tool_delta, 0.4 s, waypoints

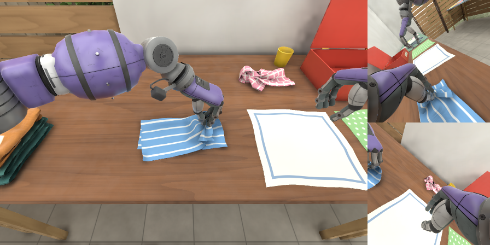R 352 295 300, 0 100 0, -17 1 99, 27, tips 15 26 125, 21 68 126, 4 68 125, -12 68 121. L 65 362 322, 7 100 0, -100 7 0, 0, tips 15 -39 126, 21 -53 126, 4 -51 127, -12 -47 122. Base. Head 0 49. Camera 428, 0 75 66, 100 0 0

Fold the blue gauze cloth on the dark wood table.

R500500500500500500501t500500500i500501500m500499500r500499500 L497495522496499500500t502482493i499509497m501508496r500501500 B500500500
